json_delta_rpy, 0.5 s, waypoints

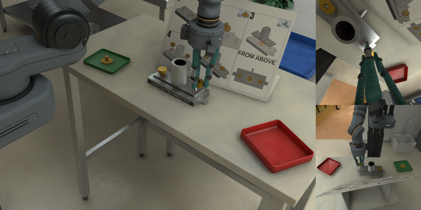R 603 -173 80, 0 0 -100, 100 -5 0, 29. Base. Camera -226 -688 722, 61 50 -61, 66 -75 4

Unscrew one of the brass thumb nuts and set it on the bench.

{"arm": {"position": {"x": -40.2, "y": -50.1, "z": -45.0}, "rotation": {"roll": -0.3, "pitch": 0.2, "yaw": -63.6}, "grip": 0.00}}
